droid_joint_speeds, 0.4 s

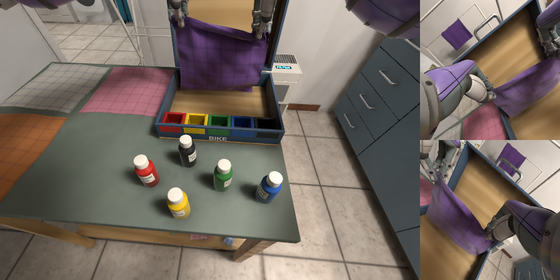R joints 124 31 -72 85 60 -70 39, 680 -68 211, 18 5 -98, 94 27 19, 0, tips 15 37 126, 20 52 126, 4 51 126, -13 47 122. L joints 130 36 -78 88 60 -73 48, 676 117 233, 19 -2 -98, -98 10 -19, 0, tips 15 -36 125, 21 -51 126, 5 -50 125, -12 -47 121. Torso joints 318. Base. Head 5 52. Camera 190 7 392, 61 5 -79, 9 -100 0

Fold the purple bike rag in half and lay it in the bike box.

[0.01, 0.01, 0.01, 0.03, 0.00, -0.02, 0.01, 1.00, 0.000, 0.000, 0.000, 0.000, 0.000, 0.000, 0.000, 0.000, 0.000, 0.000, 0.000, 0.000, 0.00, 0.00, 0.00, 0.01, 0.00, 0.00, 0.01, 1.00, 0.000, 0.000, 0.000, 0.000, 0.000, 0.000, 0.000, 0.000, 0.000, 0.000, 0.000, 0.000, 0.000, 0.000, 0.000, 0.000, 0.00, 0.00]
